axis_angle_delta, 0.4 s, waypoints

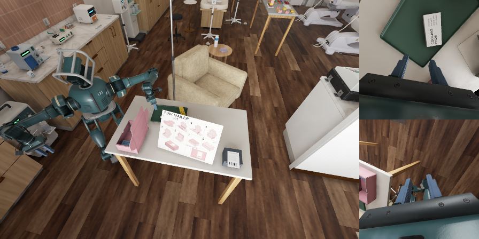R 390 -366 1035, 22 23 -95, -23 -93 -28, 35. L 355 392 976, 9 13 -99, 96 -29 5, 49. Base. Camera 1253 24 1929, -53 36 -76, 57 82 0

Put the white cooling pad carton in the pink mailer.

right position: 0.0 0.0 0.0; rotation: -0.59 0.81 0.06 0.1
left position: 5.9 6.7 -2.9; rotation: -0.36 0.13 0.92 23.6
base: 0.0 0.0 0.0
